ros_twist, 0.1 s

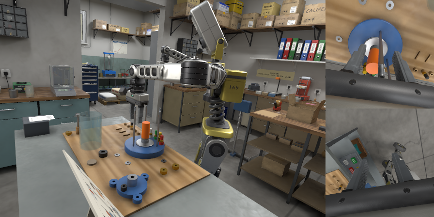R 400 -350 1151, 0 0 -100, -76 -65 0, 47. L 370 348 1026, 0 0 -100, 80 -60 0, 52. Base. Camera 109 1113 1301, 18 -95 -26, -97 -21 9

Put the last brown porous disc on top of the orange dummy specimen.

right_twist: {linear: {x: 0.000, y: 0.000, z: 0.000}, angular: {x: 0.00, y: 0.00, z: 0.00}}
right_gripper: {position: 0.047}
left_twist: {linear: {x: 0.134, y: 0.177, z: -0.060}, angular: {x: -0.01, y: 0.01, z: 0.20}}
left_gripper: {position: 0.052}
cmd_vel: {linear: {x: 0.000, y: 0.000}, angular: {z: 0.00}}
